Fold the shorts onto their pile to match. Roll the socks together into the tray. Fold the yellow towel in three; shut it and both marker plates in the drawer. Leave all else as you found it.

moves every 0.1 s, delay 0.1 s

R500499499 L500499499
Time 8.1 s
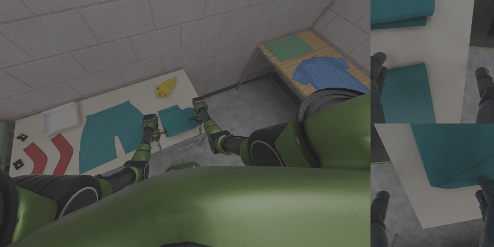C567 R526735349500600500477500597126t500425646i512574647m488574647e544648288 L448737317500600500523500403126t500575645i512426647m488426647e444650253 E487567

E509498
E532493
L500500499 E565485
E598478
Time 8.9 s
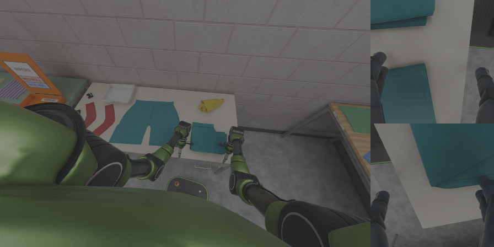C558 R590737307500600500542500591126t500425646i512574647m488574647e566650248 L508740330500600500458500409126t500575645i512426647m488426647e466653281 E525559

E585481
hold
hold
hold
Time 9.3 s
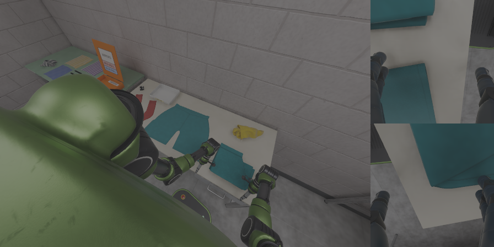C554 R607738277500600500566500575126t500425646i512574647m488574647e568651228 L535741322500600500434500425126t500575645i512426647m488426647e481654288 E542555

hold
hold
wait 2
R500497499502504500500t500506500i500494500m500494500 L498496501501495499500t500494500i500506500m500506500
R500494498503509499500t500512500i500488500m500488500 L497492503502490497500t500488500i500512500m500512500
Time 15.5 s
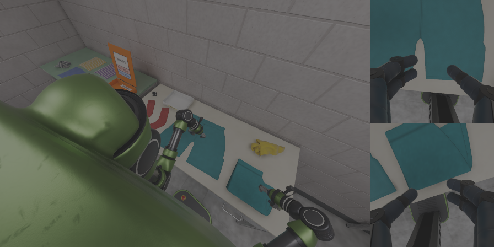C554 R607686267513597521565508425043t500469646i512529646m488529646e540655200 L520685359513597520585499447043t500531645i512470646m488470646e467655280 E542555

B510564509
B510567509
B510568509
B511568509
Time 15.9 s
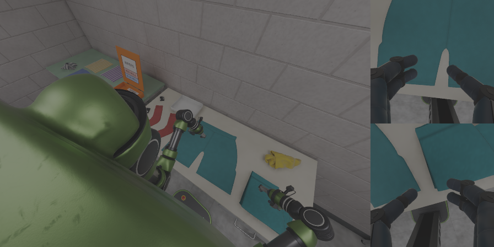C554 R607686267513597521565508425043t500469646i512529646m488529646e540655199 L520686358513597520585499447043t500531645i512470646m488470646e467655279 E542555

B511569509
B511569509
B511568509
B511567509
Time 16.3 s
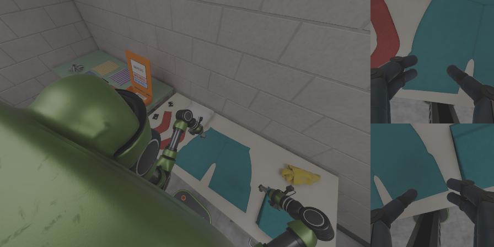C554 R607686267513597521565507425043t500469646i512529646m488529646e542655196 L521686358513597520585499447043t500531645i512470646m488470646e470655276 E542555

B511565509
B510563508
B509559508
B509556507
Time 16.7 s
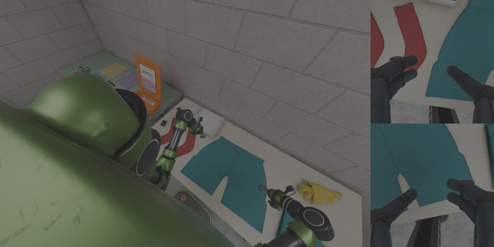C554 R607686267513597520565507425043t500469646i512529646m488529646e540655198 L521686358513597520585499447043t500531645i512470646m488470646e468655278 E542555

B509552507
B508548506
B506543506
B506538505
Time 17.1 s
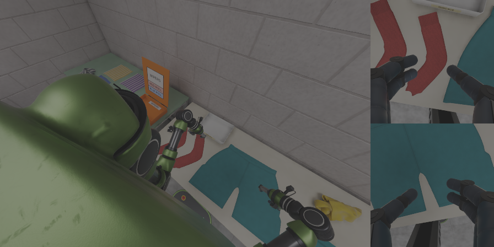C554 R607686266513597520565507425043t500469646i512529646m488529646e540655198 L521686358513597520585499447043t500531645i512470646m488470646e468655278 E542555

B505532504
R501500497500500500500 B504527503
R501500498 B503521503
B503514502
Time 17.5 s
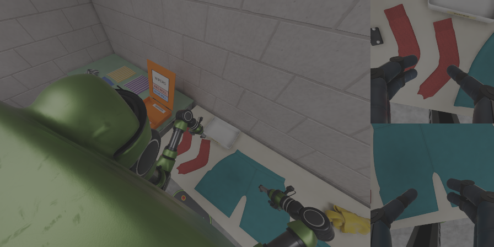C554 R608686266513597520565507425043t500469646i512529646m488529646e541655198 L521686358513597520585499447043t500531645i512470646m488470646e468655278 E542555

B502508501
hold
hold
hold
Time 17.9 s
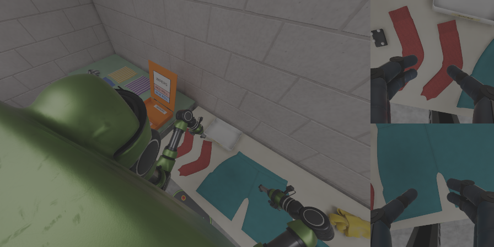C554 R607686267513597520565507425043t500469646i512529646m488529646e540655199 L521686358513597520585499447043t500531645i512470646m488470646e468655279 E542555

hold
hold
hold
hold
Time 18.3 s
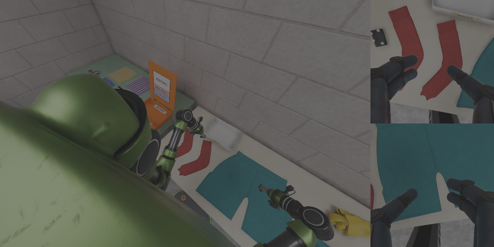C554 R607686267513597520565507425043t500469646i512529646m488529646e540655199 L521686358513597520585499447043t500531645i512470646m488470646e468655279 E542555

hold
hold
hold
E487502
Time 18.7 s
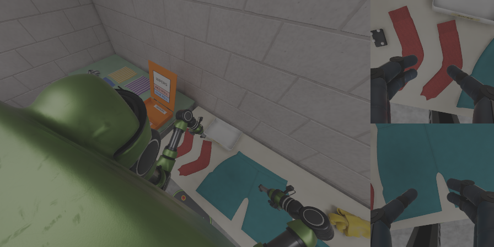C554 R607686267513597520565507425043t500469646i512529646m488529646e540655199 L520686358513597520585499447043t500531645i512470646m488470646e467655279 E542555

E459507
E425513
E396517
E381520
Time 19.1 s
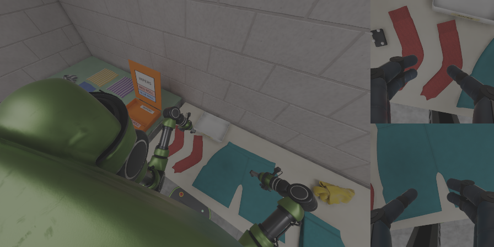C557 R595685294507597523582507443043t500469646i512529646m488529646e547654211 L488685360508597523596499470043t500531645i512470646m488470646e457655270 E527557

E384519
E405516
E439510
hold
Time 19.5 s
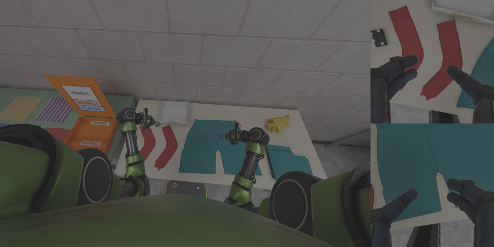C561 R561684329497597524598507483043t500469646i512529646m488529646e552653234 L436684344497597524599499513043t500531645i512470646m488470646e445654250 E502562

hold
hold
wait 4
R500502499 L500502499
R500507499e500508500 L500507499e500508500
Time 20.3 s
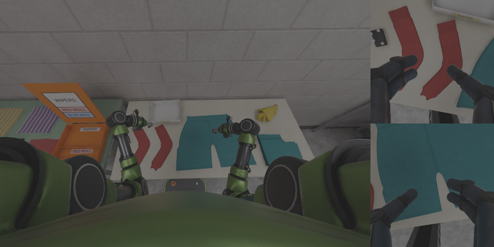C561 R557684332496597524599507488043t500469646i512529646m488529646e552653236 L431684342496597524598499518043t500531645i512470646m488470646e445653247 E500562

R500514499e500515500 L500514499e500515501
R500520499e500522501 L500520499e500522501
R500525499e500524500 L500525499e500524500
R500530499e500525499 L500529499e500525499
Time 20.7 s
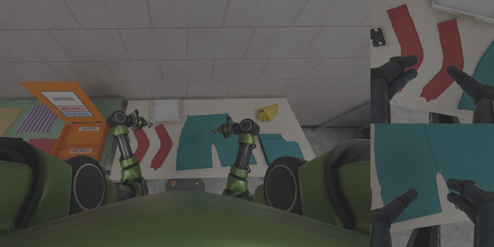C561 R557684332496597524599507488043t500469646i512529646m488529646e552654236 L431684342496597524598499518043t500531645i512470646m488470646e445655247 E500562

R500530499e500525499 L500530499e500525499
R500527499e500525500 L500527499e500525499
R500525499e500525500 L500525499e500525500
R500523499e500525500 L500523499e500525500
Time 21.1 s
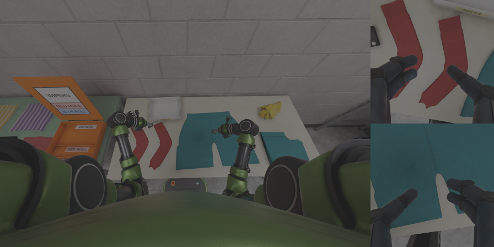C561 R557686332496597524599507487043t500469646i512529646m488529646e552654236 L431685342496597524598499518043t500531645i512470646m488470646e445655247 E500562

R500523499e500525500 L500524499e500525500
R500524499e500525500 L500524499e500525500
R500525499e500525500 L501525499e500525500
R500524499e500525501 L501523499e500525500
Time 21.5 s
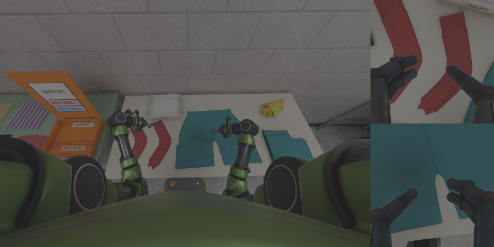C561 R557686332496597524599507487043t500469646i512529646m488529646e552653236 L431685342496597524598499518043t500531645i512470646m488470646e445653247 E500562

R500523499e500525501 L500523499e500525500
R501524499e500525501 L500524499e500525500
R501523499e500525501 L500524499e500525500
R500524499e500525500 L500525499e500525500
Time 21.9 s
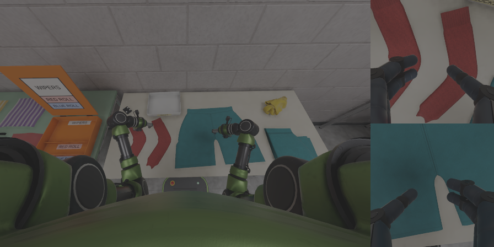C561 R557686332496597524599507488043t500469646i512529646m488529646e552654236 L431685342496597524598499518043t500531645i512470646m488470646e445655247 E500562

R500524499e500525500 L500524499e500525500
R500524499e500525500 L500524499e500525500
R500522499e500525501 L500521499e500525501
R500516499e501524502 L500516499e499524502
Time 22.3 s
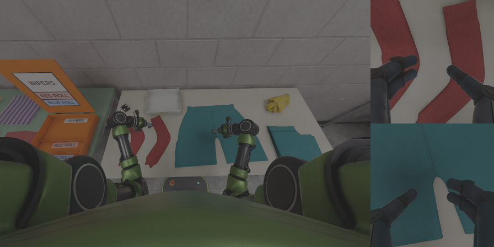C561 R557685332496597524599507488043t500469646i512529646m488529646e552654236 L431685342496597524598499518043t500531645i512470646m488470646e445655247 E500562

R500510499e501516502 L500509499e499516502
hold
hold
hold
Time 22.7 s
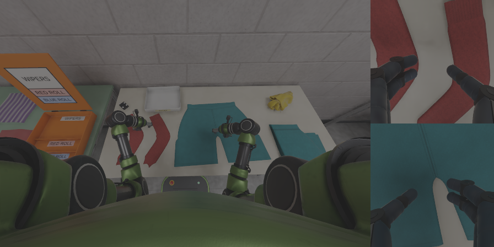C561 R557683332496597524599507488043t500469646i512529646m488529646e552653236 L431683342496597524598499518043t500531645i512470646m488470646e445653247 E500562

R492500493499500500500 L513501505
R483500486499499500500 L527501512499501500500
R477500482498499499500 L537500517
R475500481498499499500 L539499518499501500500
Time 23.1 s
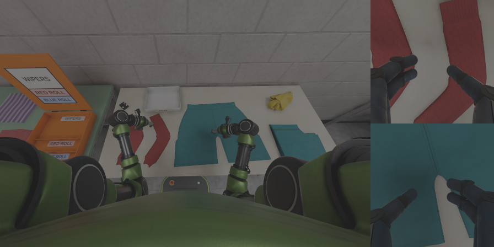C561 R553684329496597523599507488043t500469646i512529646m488529646e552652232 L437684344496597523599500517043t500531645i512470646m488470646e444653249 E500562

R473500480498499499500 L540500519499501499500
R472500479498498500500 L541500521499501499500
R471500478497498500500 L543500523499501499500
R470501478497498500500 L544500524499501499500
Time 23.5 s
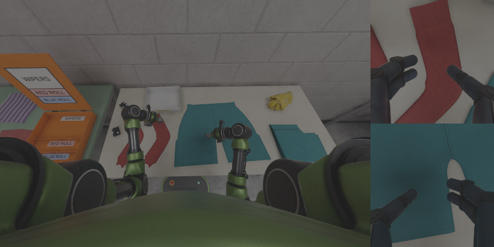C561 R542684321497598519599505490043t500469646i512529646m488529646e553651225 L453684353497598521599500516043t500531645i512470646m488470646e444653256 E500562

R468501478497499500500 L545500526499501499500
R467501477497499499500 L546500527498501499500
R465501477497498499500 L547501528
R465501476497498500500 L546501530498501499500
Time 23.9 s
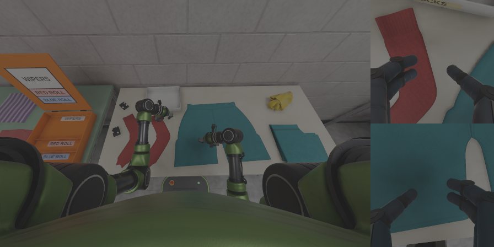C561 R532684314498599516600503491043t500469646i512529646m488529646e559649219 L468684362498598519599500515043t500531645i512470646m488470646e447651267 E500562

R465502477497498500500 L545501530499502499500
R465502477497498500500 L545501531499502499500
R465502478497498500500 L543502530499501499500
R465502479497498500500 L541502530499501499500
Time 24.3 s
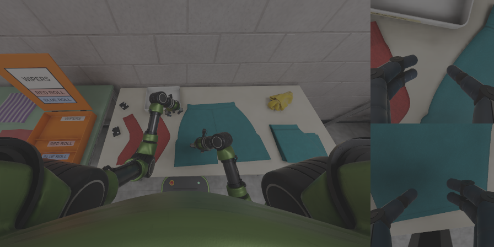C561 R519685306499599512600502493043t500469646i512529646m488529646e567648219 L484685373498599517599499513043t500531645i512470646m488470646e452647280 E500562

R466502480497498500500 L539502529499501499500
R467502481497498500500 L537502529499501499500
R469503482497498500500 L534502527498501499500
R471504483497498500500 L532503526498501499500
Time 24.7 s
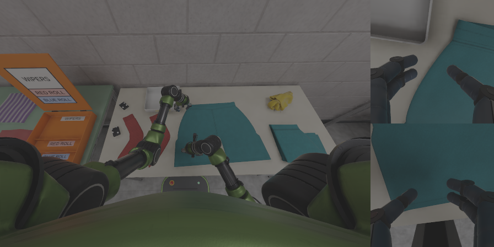C561 R507686299500600508600501495043t500469646i512529646m488529646e572649224 L498686384499599514599499512043t500531645i512470646m488470646e458640293 E500562

R473508484496498500500 L529507525497501499500
R474513486496497500500 L527512525497502500500
R475518487495497500500 L524517525496502500500
R477519488495496500500 L521518523496501500500
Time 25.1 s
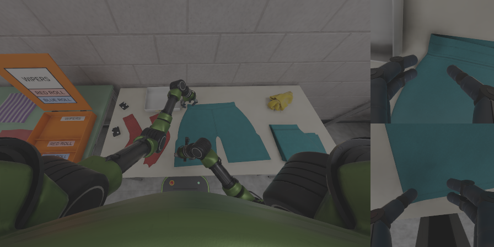C561 R497690293501600503600500499043t500469646i512529646m488529646e572650229 L510691395499600509599500510043t500531645i512470646m488470646e465629306 E500562

R484513492 L514513515
hold
hold
R499500498
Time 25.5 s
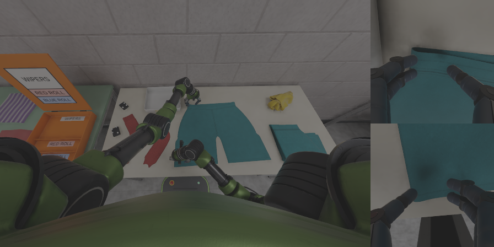C561 R493694290500600500600500501043t500469646i512529646m488529646e571651231 L513694398499600507599500510043t500531645i512470646m488470646e468622312 E500562

hold
hold
hold
hold
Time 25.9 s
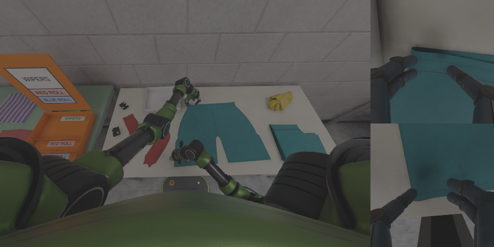C561 R493694291500600500600500501043t500469646i512529646m488529646e572651231 L513694398500600507599500510043t500531645i512470646m488470646e468622312 E500562

R499499500 L499499499
hold
hold
R500500500 L499499499
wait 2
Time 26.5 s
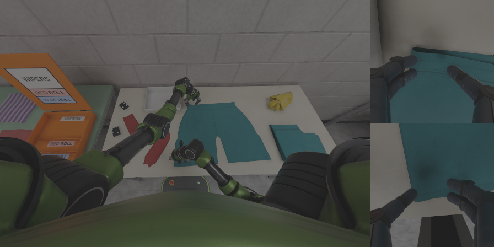C561 R493694291500600500600500501043t500469646i512529646m488529646e571651231 L513694399500600507599500510043t500531645i512470646m488470646e468622312 E500562

R500505498 L500504498
R500511497 L500509496
R500515496 L500513495
R500515496 L500513495
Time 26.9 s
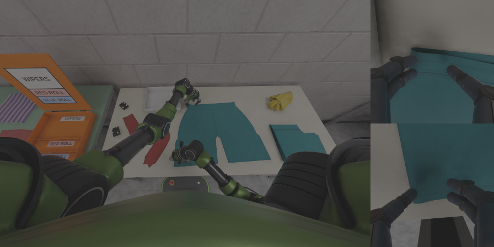C561 R493697290500600500600500501043t500469646i512529646m488529646e572651231 L513697398500600507599500510043t500531645i512470646m488470646e468622312 E500562

L500509496
R500505498
L500500499
hold
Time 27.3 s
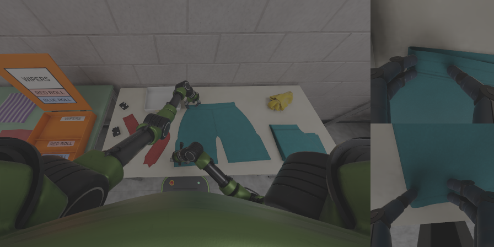C561 R493700290500600500600500501043t500469646i512529646m488529646e572650231 L513700397500600507600500510043t500531645i512470646m488470646e468622312 E500562

hold
hold
hold
R499499499
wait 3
R499501499 L499501499
R499502499 L499502499
R500503499 L500503499
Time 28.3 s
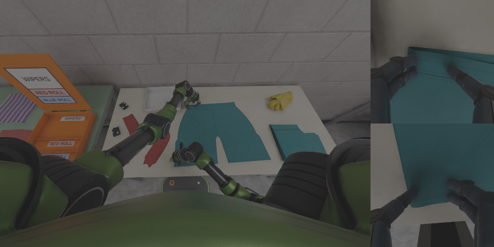C561 R493700290500600500600500501043t500469646i512529646m488529646e572651231 L513700397500600507599500510043t500531645i512470646m488470646e468622313 E500562

R500503499 L500503499
R500504499 L500503499
R500504499
R500504499
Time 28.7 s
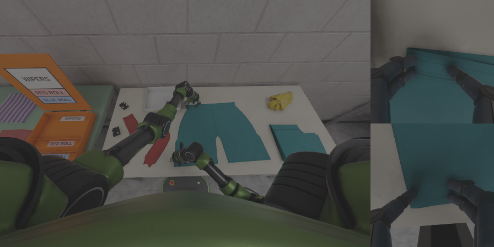C561 R493701290500600500600500501043t500469646i512529646m488529646e573650231 L513701398500600507599500510043t500531645i512470646m488470646e469621313 E500562

Rm500501500 L499502499
Ri500501500 Lt500501500
L499502499500500499500
Rt500499500
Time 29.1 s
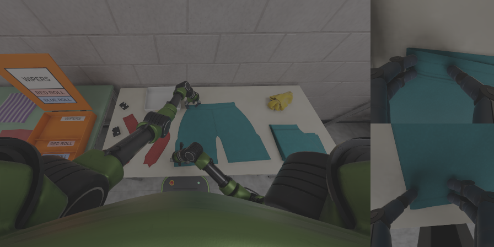C561 R492701290500600500600500501043t500469645i512530646m488530646e572651231 L513701398500600507600500510044t500531645i512470646m488470646e469621314 E500562

R500503499i500501501m500501501
Lm500499501
Rt500504500i500496500m500496500 L500502498t500495500i500505500m500504501
R502503499 L501502498
R503503499t500505500i500495500m500495500 L502502498t500495500m500504500
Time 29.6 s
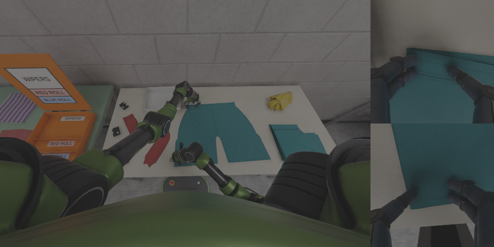C561 R492701290500600500600500501041t500471645i512529646m488529646e572651231 L513701398500600507599499510040t500529645i512472646m488471646e469621314 E500562

R503503499t500504500 L503502499t500495500i500505500m500505500
R503502499t500504500i500496500m500496500 L503503499t500495500i500505500
R503502499t500504500i500496500m500496500 L503502499t500495500i500505500m500504500
R504503499t500504500i500496500 L502502498t500495500i500505500m500504501
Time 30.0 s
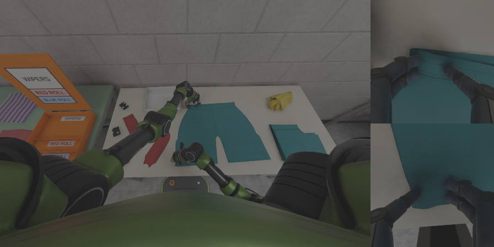C561 R494701290500600500600500501031t500476645i512524646m488524646e573650230 L515701398500600507600499510030t500524646i512478647m488475646e469620315 E500562

R504502499t500504500i500496500m500496500 L502502498t500494500i500505500
R504502499t500504501i500496501 L502502499t500494500i500505500m500504501
R503503499t500504501i500497501m500497501 L503503499t500494500i500505500m500505500
R503503499t500505500i500496501m500497501 L503503499t500494499i500505500m500505500
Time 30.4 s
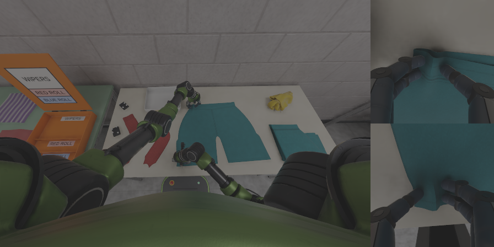C561 R495701290500600500600500501023t500480646i512520646m488520646e573650229 L516701398500600507600499510022t500519646i512483647m488478647e470619315 E500562

R504503499499500500500t500506500i500495500m500496501 L503503498t500493499i500505500m500505500
R504503499t500506500i500495500m500496500 L502502499i500505500m500505500
R504503499t500505500i500495500m500495500 L502502499t500494500i500505500
Rt500505500i500495500m500495500 L502502499t500495500i500506500m500504501
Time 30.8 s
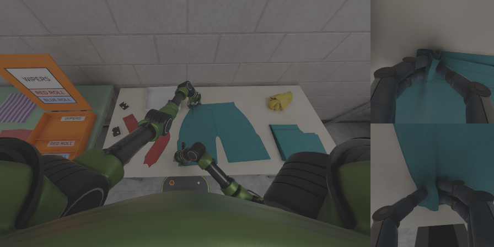C561 R496701291500600500600500501012t500486646i512516646m488516646e573650229 L517701398500600507600499510012t500513646i512487647m488482646e471618316 E500562

R502502499t500505500i500495500 Lt500494500i500506500m500504501
Rt500501500i500495500m500495500 Lt500498499i500507499m500505500
R501503499i500494500m500495500 Li500504499m500506500
Ri500494500m500494500 Lt500491496i500509496m500506498
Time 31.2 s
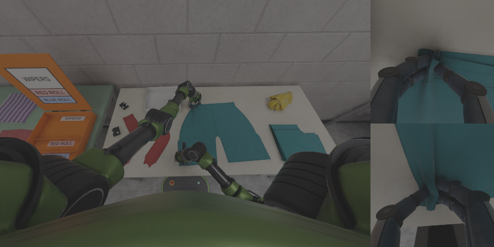C561 R496701291500600500600500501008t500487646i512513647m488513647e573650229 L517701398500600507600499510008t500512646i512489648m488484647e471618316 E500562

Ri500498499m500494499 Lt500478490i500518492m500514494
Rm500493499 Lt500469481i500526486m500522489
Rm500496499 Lt500468479i500527485m500524488
Rt500514494i500489496m500490496 Lm500523489
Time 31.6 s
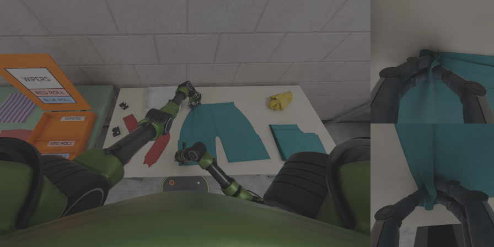C561 R496701291500600500600500501008t500486646i512512647m488510647e573650228 L517701398500600507600499510000t500507644i512492647m488488645e471618316 E500562

Rt500526486i500479491m500481490 Lt500470480
R500502499t500533479i500473486m500474485
Rt500529481m500478487
Rm500479488
hold
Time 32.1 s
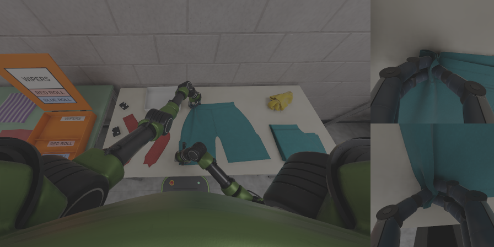C561 R497701291500600500600500501000t500492643i512510646m488505645e573650228 L517701398500600507600499510000t500507644i512492647m488489645e471618316 E500562

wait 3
R501494499502501501500 L500496498501500501500
R502487499503501502500 L502490498502500502500
R504481499504501503500t500527483 L504484498503500503500
R505479500504501504500 L505481499503501503500
R507478500504502504500 L506481499503500504500
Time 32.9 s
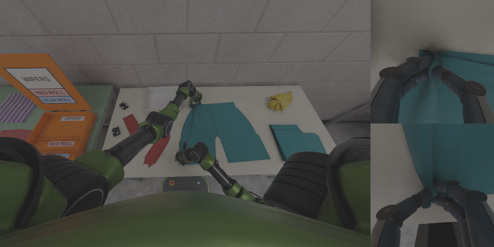C561 R498697290497600503600503500000t500492643i512510646m488505645e576649225 L518697397498600509600501510000t500507644i512492647m488489645e471621312 E500562

R508478501505502505500 L506481499503500505500
R509477501505502506500 L508481500503500507500
R511478501504502508500 L510481500503500508500
R513478501504503509500 L511482500503499508500
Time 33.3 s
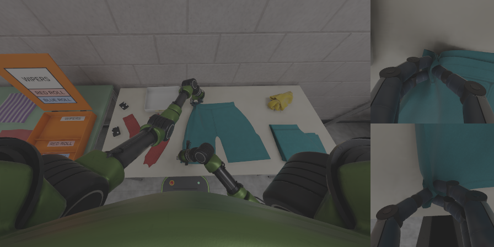C561 R501688291489599510599511498000t500492643i512510646m488505645e578646219 L521690398490599513599509510000t500507644i512492647m488489645e474621311 E500562

R514478501504503509500 L512483500503499508500
R515479500505503508500 L512484499503499509500
R515481500505502508500 L512485499503499509500
R515483501504502508500 L512487499502500508500
